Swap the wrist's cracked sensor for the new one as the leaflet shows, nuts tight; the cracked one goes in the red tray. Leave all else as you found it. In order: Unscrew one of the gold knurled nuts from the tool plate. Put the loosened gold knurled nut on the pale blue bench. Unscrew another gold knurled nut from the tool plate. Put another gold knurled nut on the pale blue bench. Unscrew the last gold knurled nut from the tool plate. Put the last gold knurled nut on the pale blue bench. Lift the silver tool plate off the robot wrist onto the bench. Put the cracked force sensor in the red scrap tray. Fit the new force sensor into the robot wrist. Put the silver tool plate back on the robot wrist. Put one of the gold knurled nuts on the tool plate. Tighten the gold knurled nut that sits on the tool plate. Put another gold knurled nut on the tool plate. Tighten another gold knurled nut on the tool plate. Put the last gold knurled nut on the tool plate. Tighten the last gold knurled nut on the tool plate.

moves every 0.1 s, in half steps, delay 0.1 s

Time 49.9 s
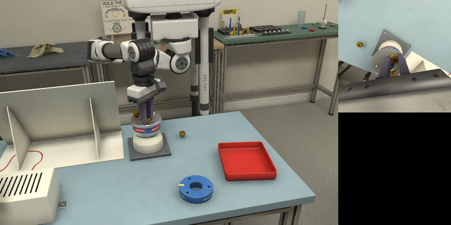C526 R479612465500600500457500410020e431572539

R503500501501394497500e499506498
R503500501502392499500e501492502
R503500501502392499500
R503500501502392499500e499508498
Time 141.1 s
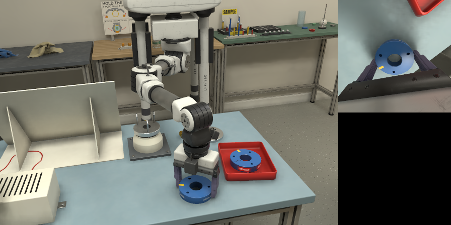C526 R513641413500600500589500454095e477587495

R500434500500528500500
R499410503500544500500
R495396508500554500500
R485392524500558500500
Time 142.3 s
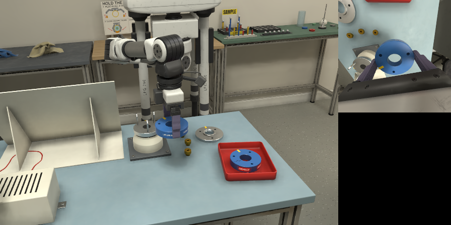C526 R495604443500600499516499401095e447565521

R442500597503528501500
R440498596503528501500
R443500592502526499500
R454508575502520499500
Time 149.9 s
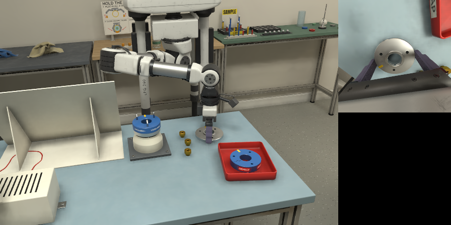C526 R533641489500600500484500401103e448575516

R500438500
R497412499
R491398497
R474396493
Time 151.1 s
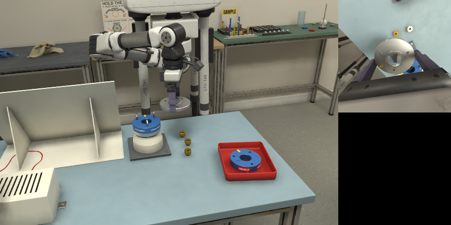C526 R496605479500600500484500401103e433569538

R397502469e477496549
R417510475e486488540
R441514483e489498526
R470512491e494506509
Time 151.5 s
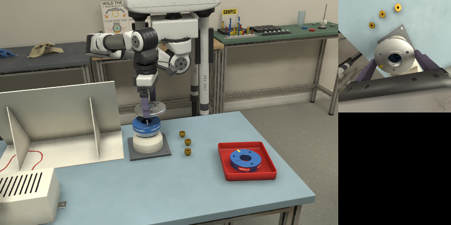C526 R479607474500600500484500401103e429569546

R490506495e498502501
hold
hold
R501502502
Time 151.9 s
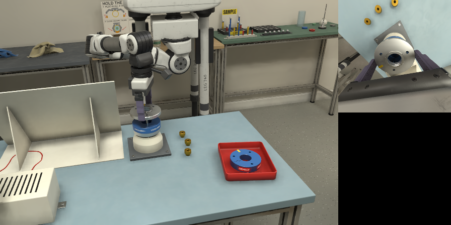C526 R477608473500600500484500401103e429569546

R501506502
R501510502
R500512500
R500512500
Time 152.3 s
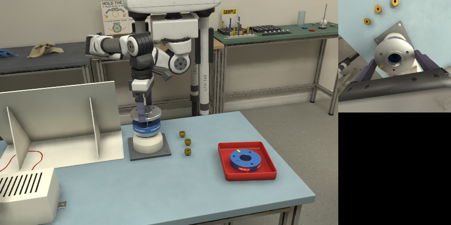C526 R477610474500600500484500401103e428570546

R500510500
hold
hold
hold
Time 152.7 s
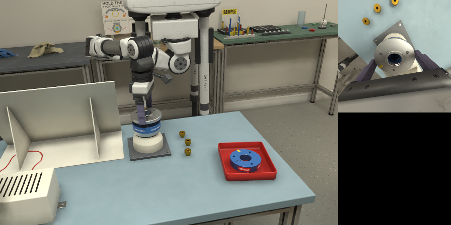C526 R477612474500600500484500401103e428571546

R500510500
R500520500
R500522500
R500516500
hold
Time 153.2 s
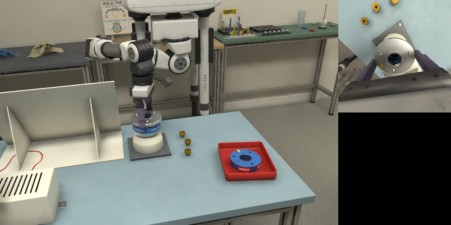C526 R477616473500600500484500401103e427573546

hold
R501504502500500500510
hold
hold
R500504500
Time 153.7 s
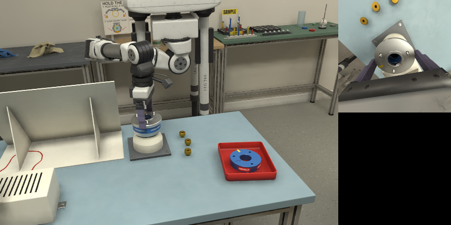C526 R477616474500600500484500401110e427573546

hold
hold
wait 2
R500484500
R501468502500500500460
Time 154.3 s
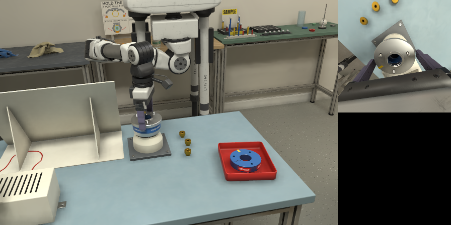C526 R477616474500600500484500401110e427573546

R505452504500496500460
R514446507500490500460
R541456519500476500460
R569472534500460500460
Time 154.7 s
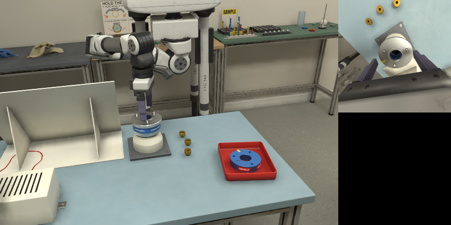C526 R481605476500600500492500400076e429568545

R585488543500448500466
R587500546502444499500
R583520544502436499500
R578540540502428499500e511512469
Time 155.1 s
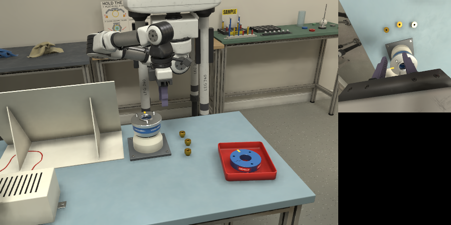C526 R497604483500600500527500404042e432569539

R557566530502426499500e506514480
R536584519502426499500e498534482
R518594510501432497500
R508592505499440498500
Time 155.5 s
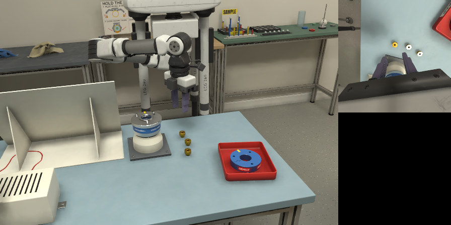C526 R508619489499600500573501431042e432576534

R501576502499452498500
R500558500500464500500
R500532500500482500500
R500510500500494500500
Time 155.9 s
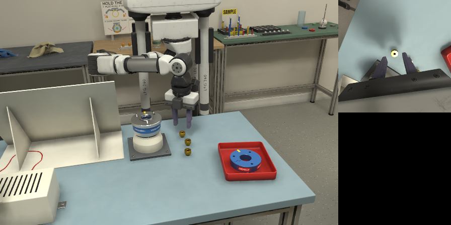C526 R508634489500600500591500458042e431586533

hold
hold
R499514498
R499528498
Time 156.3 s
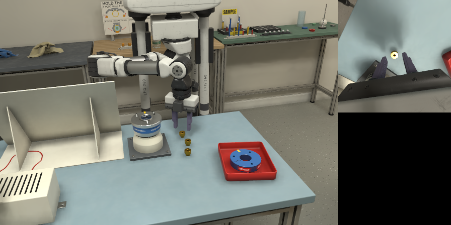C526 R508634489500600500591500459042e431586533

R500534500
R500530500
R500518500
hold
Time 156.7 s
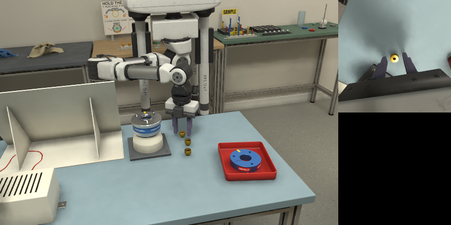C526 R508641489500600500591500459042e431589533

hold
R500500500500500500467
hold
hold
hold
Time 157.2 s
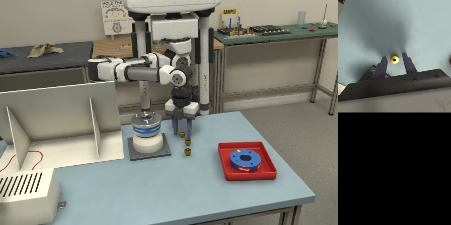C526 R508641489500600500591500459023e431589533

hold
hold
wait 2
R500492500
R500482500500498500500
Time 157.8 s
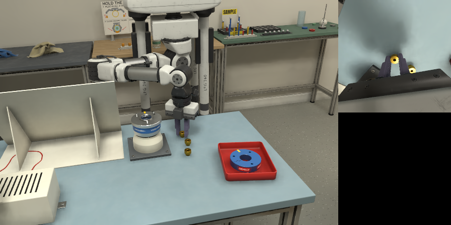C526 R508641489500600500591500459021e431589533

R500464500500492500500
R500444500500482500500
R500422500500472500500
R497406499500466500500e508446505
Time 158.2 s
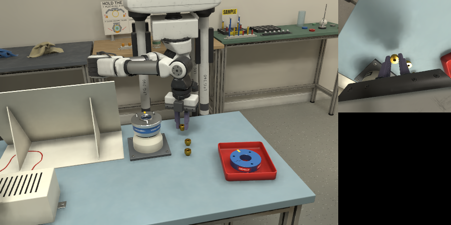C526 R508627489500600500596500473021e431584533

R493398497500460500500e509428513
R487398494500456500500e509438513
R461414485502448499500e500452526
R435438473502444499500e490472535
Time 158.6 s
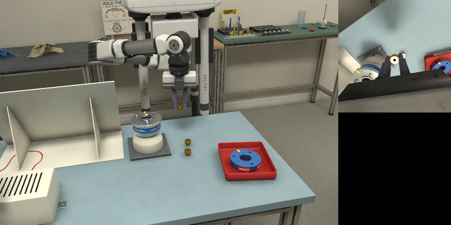C526 R502607487500600500600500508021e432571537

R414466467500444500500e483484544
R411490465500448500500e481504536
R426508470500460500500e482520524
R448518479498474501500
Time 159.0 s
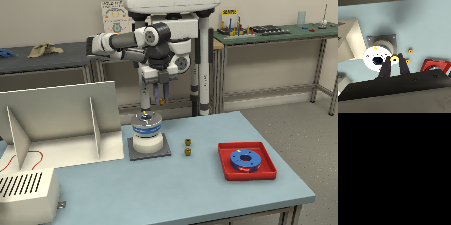C526 R487605481501600501593499538021e429572544

R472516490499486503500
hold
hold
hold
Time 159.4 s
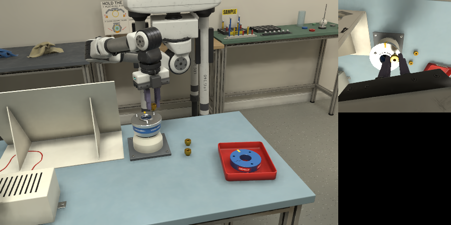C526 R484607480500600500590500543021e428574545

R500504500
R500508500
R500512500
R500510500
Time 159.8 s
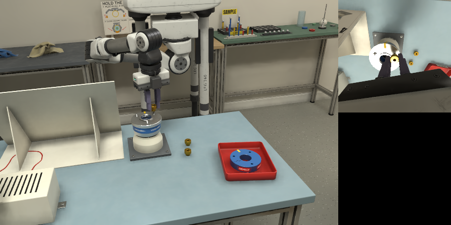C526 R484609480500600500590500543021e427574545

R500510500
R500508500
R500506500
hold
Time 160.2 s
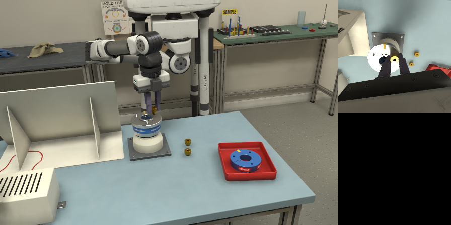C526 R483610480500600500590500543021e427575545

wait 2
R500500500
R500502500499508498500
R500504500500546500500
R500502500500586500500
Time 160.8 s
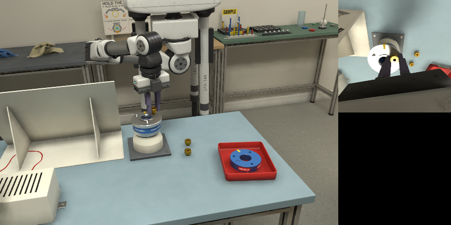C526 R483611480500600500592500538021e427575546

R500502500500608500500
R500502500500612500500e508456519
R500504500500612500500
R500504500501612502500
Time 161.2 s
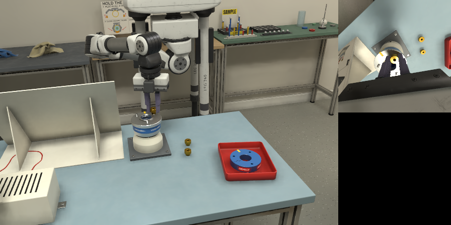C526 R483611480500600500593500463021e428566550

R500504500501612502500e506480506
R500504500501612502500e505486504
R502504499501612502500e499502498
R502504499501614502500e499504498
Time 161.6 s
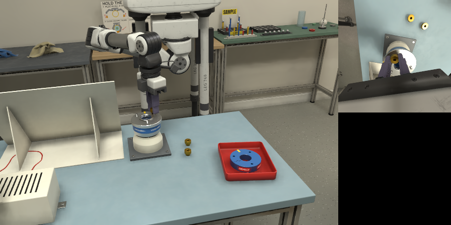C526 R484611480500600500536500407021e429562551

R502504499500612500500e498508497
R500504500500612500500e500500500
R500504500501612502500e499504498
R500504500501612502500e502498499
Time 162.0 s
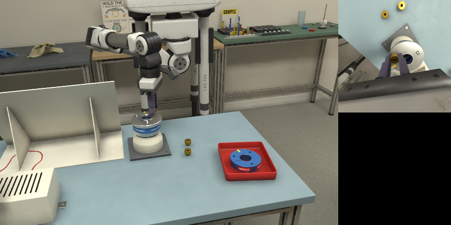C526 R484611480500600500456500410021e429563551

R502504499500612500500e499504498
R502504499500612500500e498508497
R502504499501612502500e499504498
R500504500501612502500e499504498
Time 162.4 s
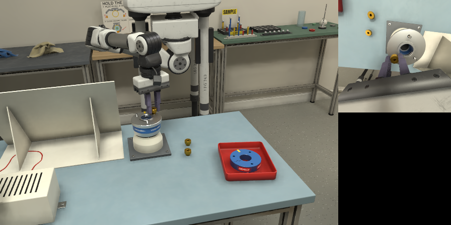C526 R484611480500600500405500470021e429563550

R500504500500612500500e501498502
R500504500500612500500e500500500
R502504499501612502500e502498499
R502504499501612502500e501502497
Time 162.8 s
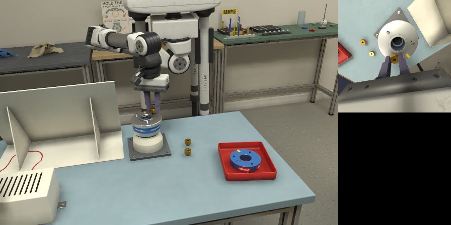C526 R484611480501600500413500550021e429562551

R500504500501614502500e502498499
R500504500501612502500e497510495
R500504500501612502500e501500497
R500504500501612502500e500504496
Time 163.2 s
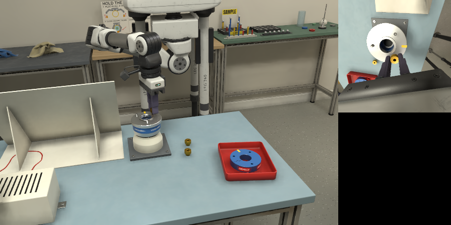C526 R484611480500600500477500597021e429563551

R500502500501612502500e503492501
R500502500501606502511
R500500500500566500500
R500500500500516500500
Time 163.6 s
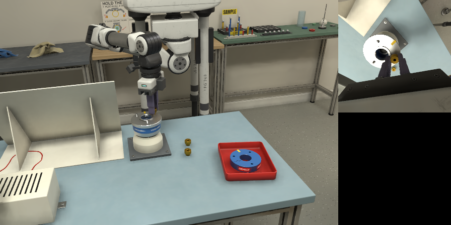C526 R484611480500600500551500586021e430559552

R500500500500458500500
R500500500500412500500e488544482
R502500499500390500500
R501500497500386500500
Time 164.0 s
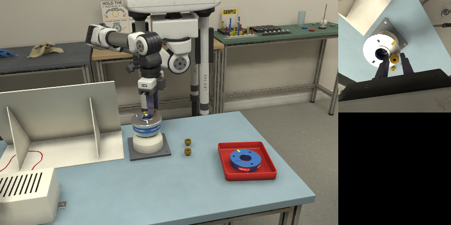C526 R484611480500600500515500599032e428566550

R500500500500386500500
R500500500500386500500e496522491
R500500500500386500500e498510497
R500500500500386500500e500500500
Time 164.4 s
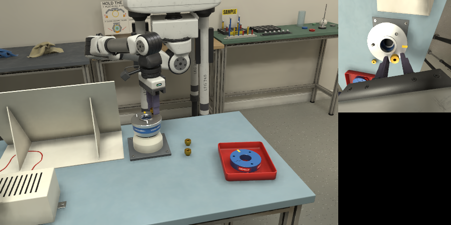C526 R484611480500600500437500578032e427571547

R500500500502386499500e499504498
R500500500502386499500e499496503
R500500500499386498500e499498503
R500500500499386498500e499498503
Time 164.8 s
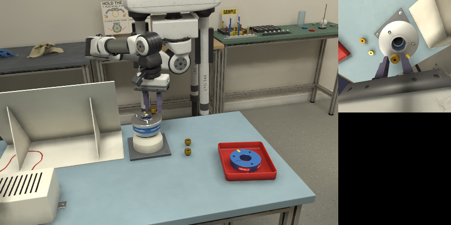C526 R484611480500600500400500506032e427571547

R500500500500386500500e500500500
R500500500500386500500e501496502
R500500500499386498500e500500500
R500500500499386498500e497508499
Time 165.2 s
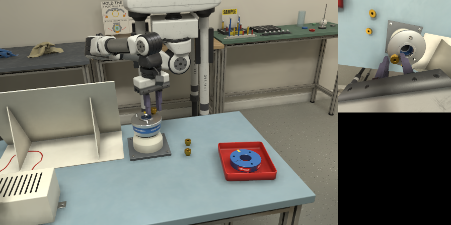C526 R484611480500600500436500423032e428571547

R500500500500386500500e501502497
R500500500500386500500e501502497
R500500500502386499500e499496503
R500500500502386499500e498502501
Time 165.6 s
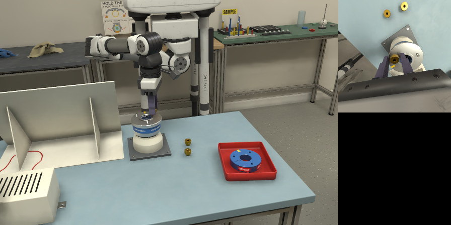C526 R484611480500600500503500400032e427571547

R500500500500386500500e501496502
R500500500499384498500e500500500
R500500500500384500500e499496503
R500500500500386500500e500500500
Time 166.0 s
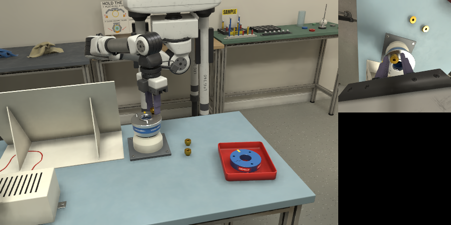C526 R484611480500600500583500444032e427571547

R500500500500386500500e501496502
R500500500502394499478
R500500500502434499500
R500502500500476500500
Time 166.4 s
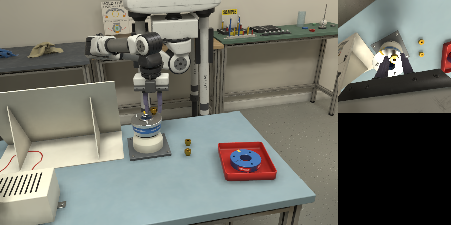C526 R484611480500600500600500508032e427573546

Re500492504
hold
hold
hold
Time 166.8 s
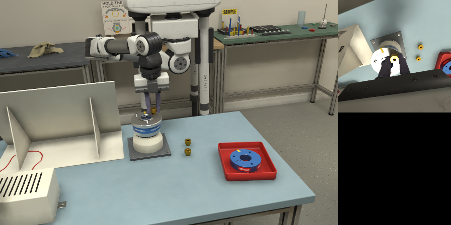C526 R483611480500600500599500512021e427572547

hold
R500500500500546500500
R500500500500590500500
R500500500500612500500
R500500500500614500500
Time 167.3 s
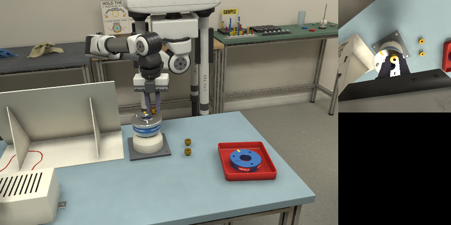C526 R483611480500600500596500471021e428567549

R500500500500614500500e508470512
R500500500501614502500e506482506
R502500499501614502500e501502497
R502500499501614502500e502496499
